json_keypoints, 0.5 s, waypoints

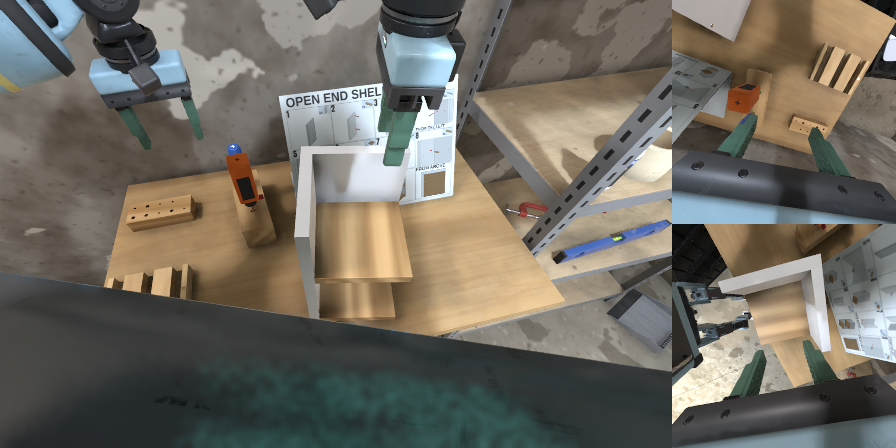R 398 -8 399, -1 4 -100, 99 16 0, 52. L 470 342 310, -1 2 -100, -48 88 2, 72. Base. Head 9 53. Camera 94 11 628, 59 9 -80, 15 -99 0
{"right": {"points": [398.5, -13.1, 518.8, 362.4, -14.3, 398.8, 433.3, -2.4, 398.9]}, "left": {"points": [470.4, 340.0, 429.5, 447.5, 382.3, 310.4, 491.6, 301.8, 308.7]}, "base": [0.0, 0.0, 0.000], "head": [0.149, 0.929]}

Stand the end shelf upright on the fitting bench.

{"done": true}
